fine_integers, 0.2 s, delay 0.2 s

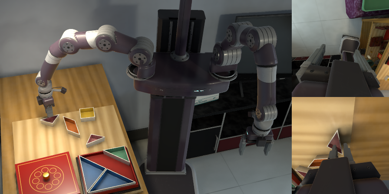R 1 -650 72, 0 0 -100, -90 -43 0, 22. L 417 276 261, 0 0 -100, 0 -100 0, 94. Base. Camera 1481 -241 1485, -75 4 -66, 2 100 4
53,-64998,7208,-26542,16805,-4,2245,41749,27562,26078,31416,0,-22,9400,0,0,0

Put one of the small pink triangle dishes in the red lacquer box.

211,-65025,6000,-26550,16792,-2,2245,41725,27523,26101,31409,-2,-14,9400,0,0,1
